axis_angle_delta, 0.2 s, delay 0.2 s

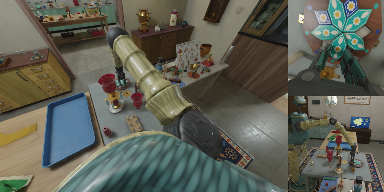R 856 -514 54, 0 0 -100, -30 -95 0, 40. Base. Head -48 49. Camera 103 -58 816, 44 -48 -76, -74 -67 0

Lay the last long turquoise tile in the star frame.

position: -0.1 0.0 -0.8; rotation: -0.49 -0.48 0.73 0.7; gripper: 3.0
base: 0.0 0.0 0.0
